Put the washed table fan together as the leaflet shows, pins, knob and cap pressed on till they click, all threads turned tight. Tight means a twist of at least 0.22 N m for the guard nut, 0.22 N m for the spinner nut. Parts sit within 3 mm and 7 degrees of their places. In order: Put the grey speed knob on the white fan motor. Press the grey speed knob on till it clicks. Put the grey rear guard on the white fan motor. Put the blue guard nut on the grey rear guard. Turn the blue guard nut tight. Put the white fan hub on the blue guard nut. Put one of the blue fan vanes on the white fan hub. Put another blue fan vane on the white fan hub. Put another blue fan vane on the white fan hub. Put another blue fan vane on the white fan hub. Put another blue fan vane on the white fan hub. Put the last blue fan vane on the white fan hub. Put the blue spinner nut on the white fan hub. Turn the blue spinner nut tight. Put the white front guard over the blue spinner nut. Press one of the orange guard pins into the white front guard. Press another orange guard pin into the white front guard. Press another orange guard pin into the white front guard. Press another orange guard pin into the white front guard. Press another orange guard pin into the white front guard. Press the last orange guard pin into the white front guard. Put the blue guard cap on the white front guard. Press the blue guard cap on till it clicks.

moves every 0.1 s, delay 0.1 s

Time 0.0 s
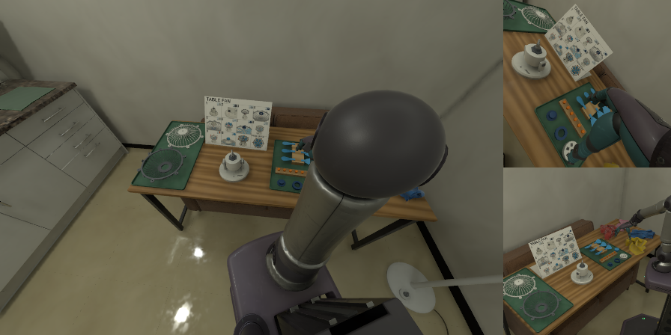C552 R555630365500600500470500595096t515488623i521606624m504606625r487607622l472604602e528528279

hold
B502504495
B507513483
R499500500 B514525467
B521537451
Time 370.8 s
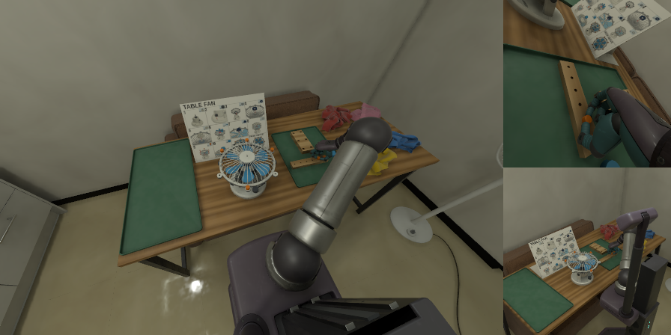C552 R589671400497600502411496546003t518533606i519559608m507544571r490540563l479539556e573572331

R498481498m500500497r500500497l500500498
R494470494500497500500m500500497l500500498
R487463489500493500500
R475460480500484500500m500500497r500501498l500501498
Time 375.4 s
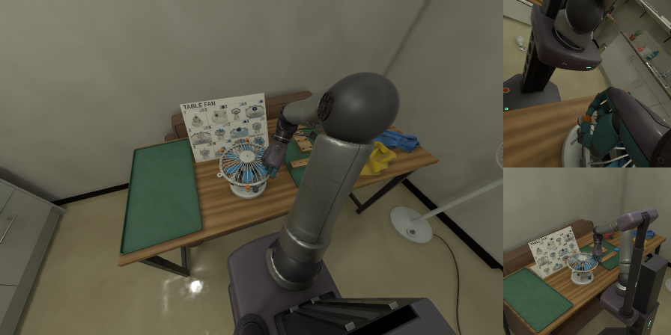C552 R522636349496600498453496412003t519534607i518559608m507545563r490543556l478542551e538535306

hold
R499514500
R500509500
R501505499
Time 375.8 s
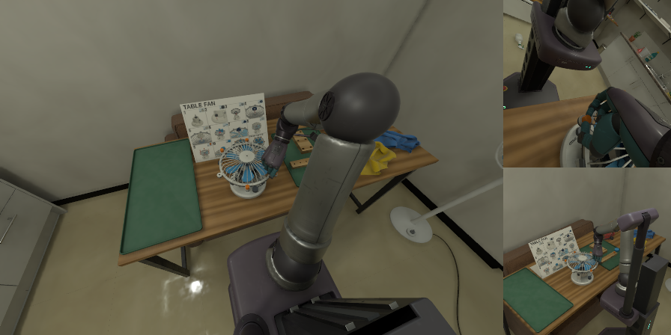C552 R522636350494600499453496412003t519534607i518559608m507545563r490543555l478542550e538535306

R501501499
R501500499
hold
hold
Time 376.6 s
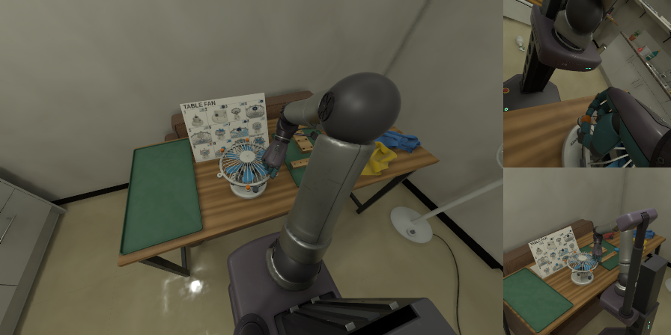C552 R522635349497600497453496412003t519533607i519558609m507545563r490543555l478542550e538535304

R501497499t500495500i499504499
R503487501500501499500t499491500i498510499m500499503r500499502l500499501
R507478504500504499500i499510498m500500506r500496504l501498505
R521478514500512499500t499497499i499505499m500500506r500498506l501499504
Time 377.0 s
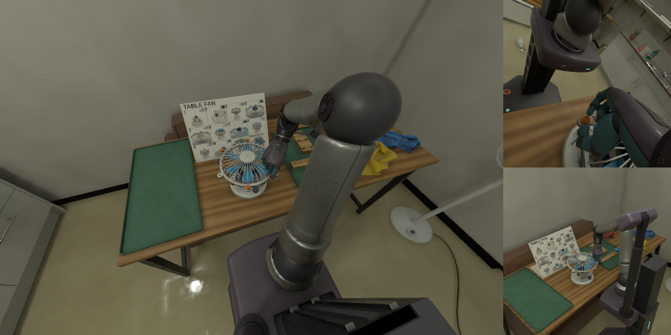C552 R523633349498600497452497412013t518526607i517566609m507544565r490542557l478541551e538535304

R536488524500522500500t499501499m500500506r500499504l501498504
R548501532500529500500i500498500m500499505r500500503l501499504
R553512536500533500500i500499500m500499504r500500502l500499504
R553520536500533500500r500500502
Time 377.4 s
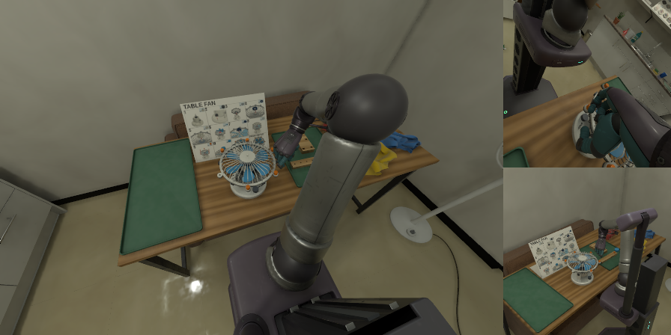C552 R535629358497600498431497428015t517526606i517568608m507544572r490540562l479539557e541536305

R552524535500533500500r500500502l500500502e524520527
R551526534500532500500r500500502
R550527534501532500500r500500502
R549528533501532500500
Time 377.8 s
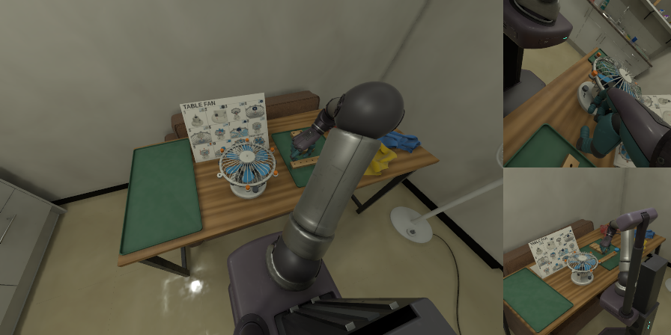C552 R555639372496600498406496465014t517526606i517568608m507543574r490540565l478539559e552545316

R549529533501532499500m500500501
R549529534501531499500
R548530534501531499500
R548530534501530500500
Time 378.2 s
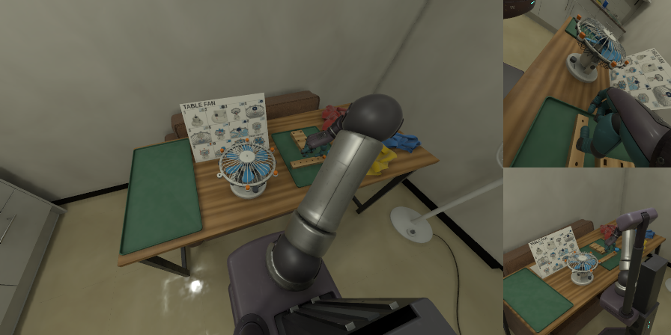C552 R571648383496600499400496498014t517526606i517568608m507543574r490540566l478539560e560552322

R548530533501529500500
R547528533501527500500
R545526531501524499500
R537520527501518499500
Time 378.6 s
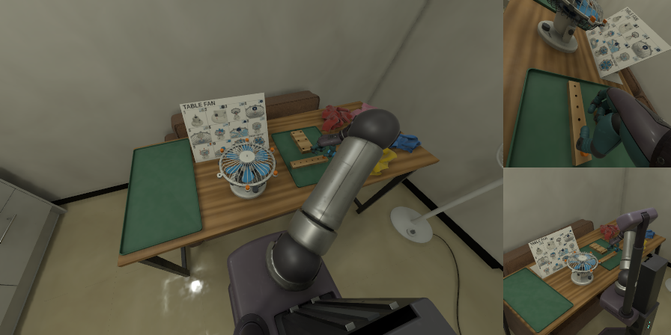C552 R588658395496600501406496533014t517526606i517568608m507543574r490540566l478539560e570564327

R529514521501512499500
R516507513501507500500
R507502505
hold
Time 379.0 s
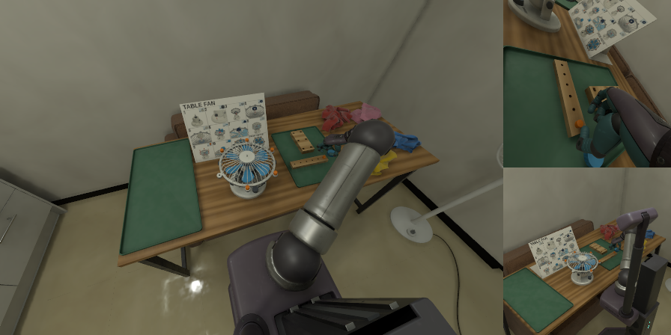C552 R597664402496600501411496546014t517526606i517568608m507543574r490540566l478539560e575573330

hold
R499499499
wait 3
R498498499
hold
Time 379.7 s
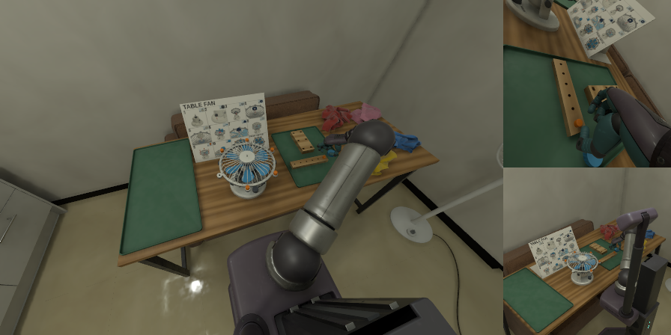C552 R598663402496600502412496546014t517526606i517568608m507543574r490540566l478539560e576574330

hold
hold
hold
R500509499
R500518499500500499500
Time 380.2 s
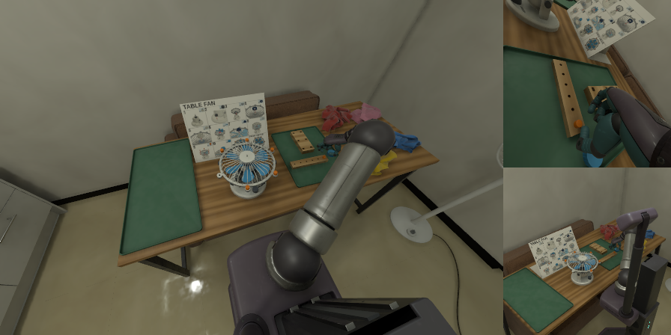C552 R597663402496600502412496546014t517526606i517568608m507543574r490540566l478539560e576573330

R500522499
R500519499e500511508
R500511499e499507505
hold
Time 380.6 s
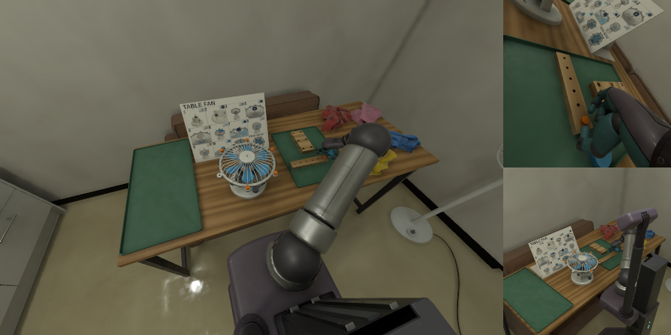C552 R598670402497600502412497547014t517526606i517568608m507543574r490540566l478539560e576577332

R499500499
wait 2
Rt501505500i501495500
hold
Ri500495500
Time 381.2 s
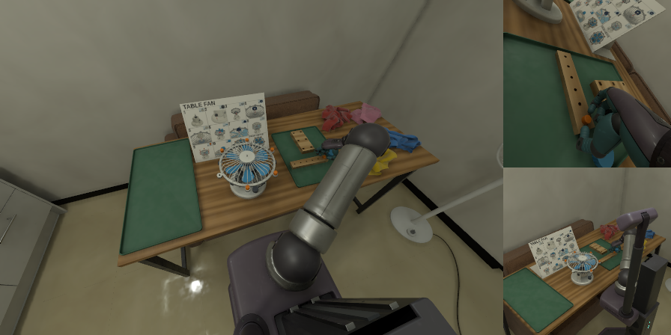C552 R597671402497600502412497546013t517527606i517567608m507543574r490540566l478539560e576577333

Rt500502500i500495500
Ri501495500
Rt500502500i501495500
Rt500503500i500497500
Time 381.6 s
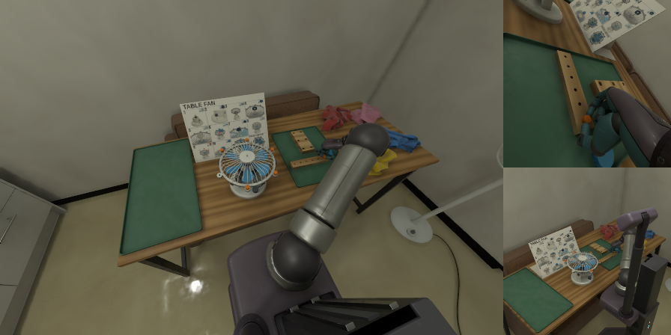C552 R597671402497600502412497546005t518531606i518560608m507543574r490540566l478539560e576577333

Rt500501499i500498499m500500499
Rt501504497i501496497m500500497r500501498l501501498
Rt501506496i502493495r500500497
Ri501494496m500500497l501500497
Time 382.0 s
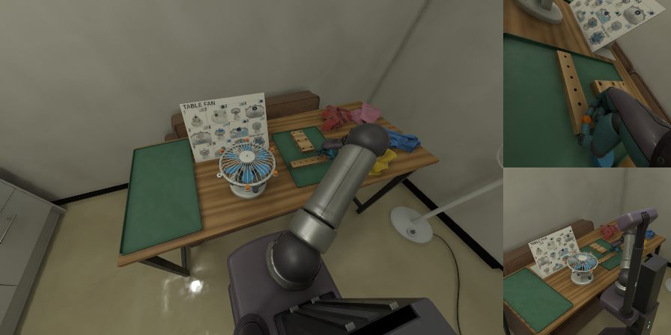C552 R597671402497600502412497546004t518532606i518559608m507543573r490540565l479539559e576577333

Rt500507497i501492496m500500497r500500497l500500497
R499495499m500500497r500500497
R500486499m500500497l500500498
R496474497m500500497r499500497l500501498
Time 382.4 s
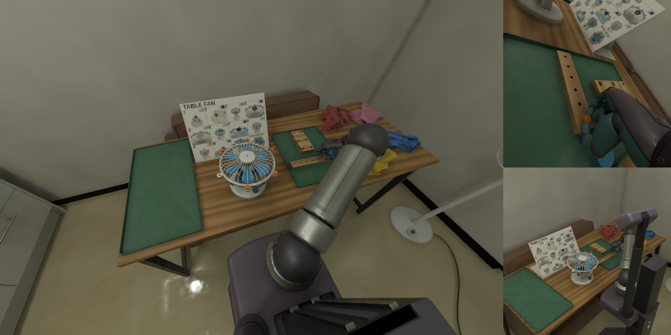C552 R597671402497600502412497546003t518533606i518559608m507543569r491540561l479540556e576577332

R490464495
R479458491m500500497r500501497l500501498
R467457486500501500500
R458459481m500500497r500501498l500501498
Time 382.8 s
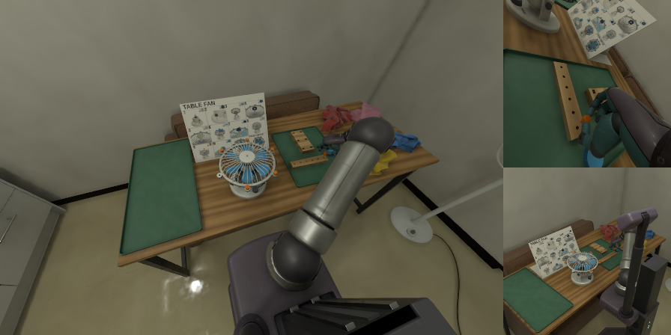C552 R594660401497600502412497547003t518533606i518559608m507543566r490540558l478541553e573569329

R453462479500502500500
R450465478500502500500
R449467478499503501500m500502499r500502499
R448468477
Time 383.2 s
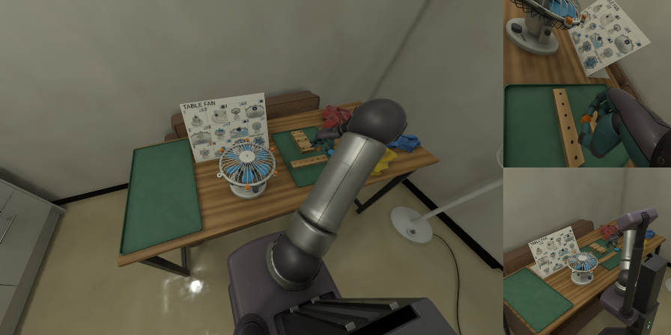C552 R579647394498600502413497548003t518533606i518559608m507543563r490541556l478542551e562552321

R447470477500502501500
R447471477500502500500
R446472476500503500500
R446473476
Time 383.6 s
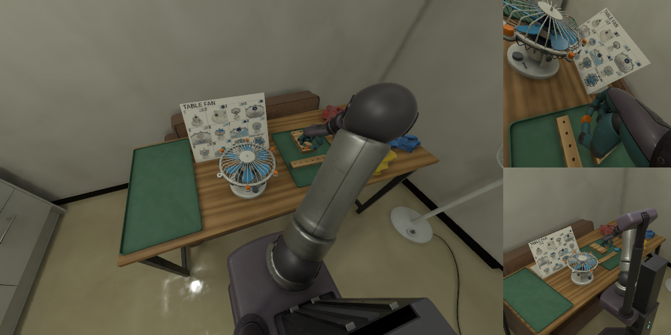C552 R561636387497600502414496551004t518533606i518559608m507545563r490543556l478542551e551540309

R446475476500502500500
R446477476500502500500
R445478476500503500500
R445479476
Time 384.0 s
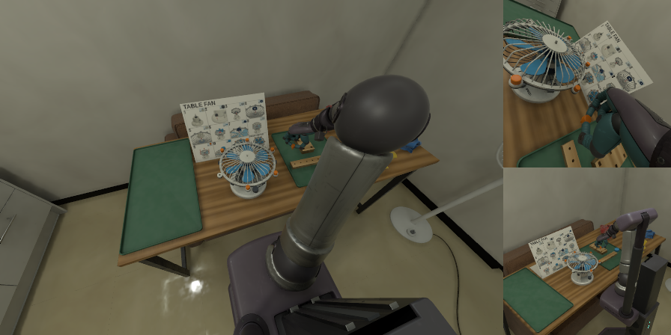C552 R542627379498600502416497553004t518533606i518559608m507545563r490543556l478542551e539532296

R444480476500503501500
R444482476
R444483475500503501500
R443486475500502500500
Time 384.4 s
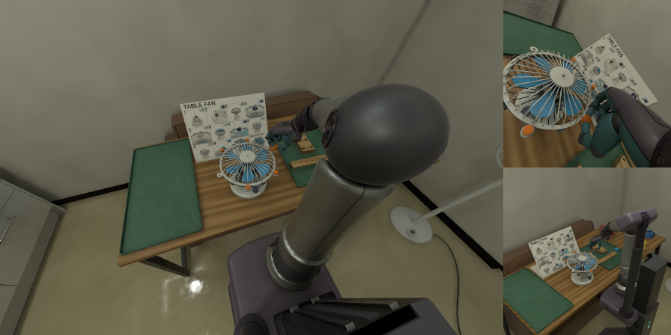C552 R522620371497600502417496556004t518533606i518559608m507545563r490543556l478542551e531528281

R443488475500502500500
R443491475500502500500
R443494475500503500500
R442499475
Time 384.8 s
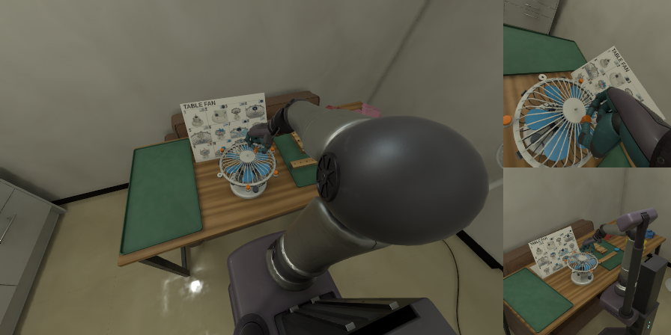C552 R502616362498600502419497559004t518533606i518559608m507545563r490543556l478542551e527528268

R442505476500502501500
R445513476500502501500
R449521478
R457526481500501500500
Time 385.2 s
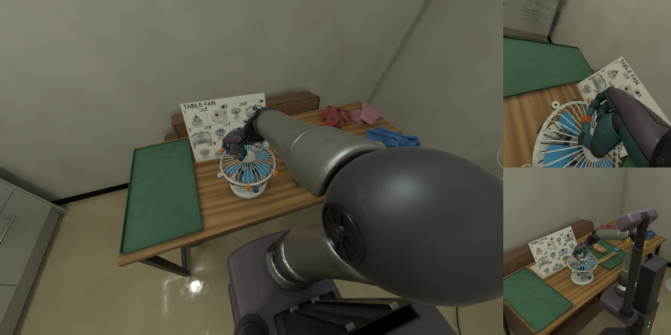C552 R481617354498600502421497561004t518533606i518559608m507545563r490543556l478542551e526528262

R469529486500501500500
R481523491
R492513496
hold
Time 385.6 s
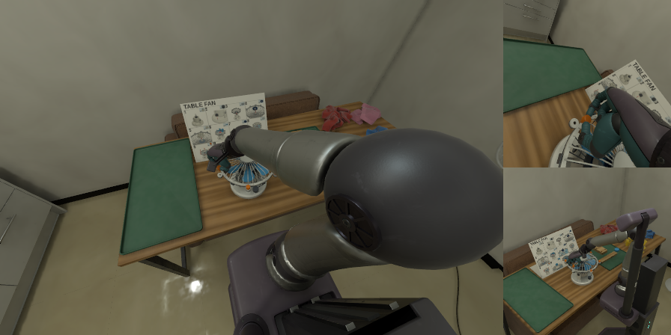C552 R469627348498600502422497562004t518533606i518559608m507545563r490543556l478542551e527528267

hold
hold
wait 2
R503500501
hold
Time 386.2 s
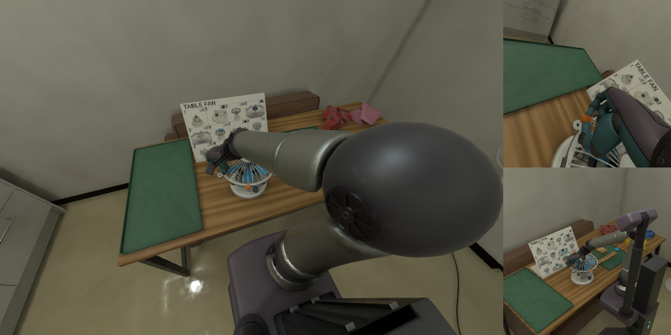C552 R468628348498600502422497562004t518533606i518559608m507545563r490543556l478542551e527528268

hold
hold
hold
R501503500t501513494i503485492m500499501r499500501
R502505500t502521487i505478485m500499502l501500501
